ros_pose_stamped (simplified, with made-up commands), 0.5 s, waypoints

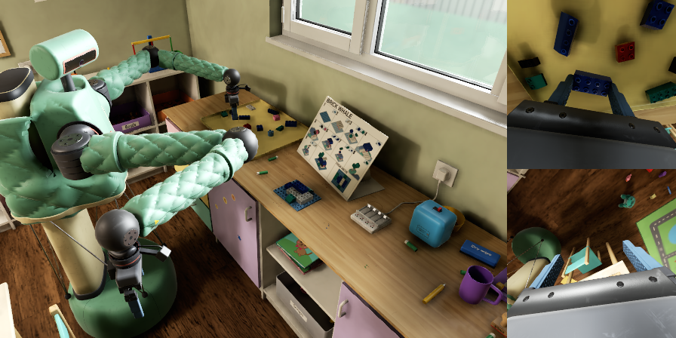R 258 -762 959, 0 0 -100, 0 -100 0, 110. L 722 414 791, 0 0 -100, -9 -100 0, 62. Camera 420 -1373 1712, 18 79 -58, 97 -24 -3
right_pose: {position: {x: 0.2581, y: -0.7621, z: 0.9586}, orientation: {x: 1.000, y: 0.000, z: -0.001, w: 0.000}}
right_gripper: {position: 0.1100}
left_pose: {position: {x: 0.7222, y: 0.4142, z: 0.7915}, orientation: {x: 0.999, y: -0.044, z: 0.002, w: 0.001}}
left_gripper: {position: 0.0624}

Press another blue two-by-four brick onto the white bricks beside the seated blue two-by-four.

right_pose: {position: {x: 0.2595, y: -0.7628, z: 0.9591}, orientation: {x: 1.000, y: 0.000, z: -0.001, w: 0.000}}
left_pose: {position: {x: 0.7534, y: 0.2185, z: 0.8176}, orientation: {x: 1.000, y: 0.021, z: -0.001, w: -0.001}}
left_gripper: {position: 0.0528}
